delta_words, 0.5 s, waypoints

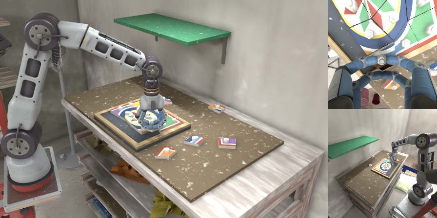R -47 639 1059, -1 100 0, 99 1 17, 14, tips 18 -16 131, 18 15 130, -18 6 130, -18 -6 130. Base. Camera 712, 0 47 88, 100 0 0

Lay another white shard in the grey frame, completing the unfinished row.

R right 2 down 9 near 2 tipaway 0 close 14t500511494i500483491m500486491r500514491 B500500500
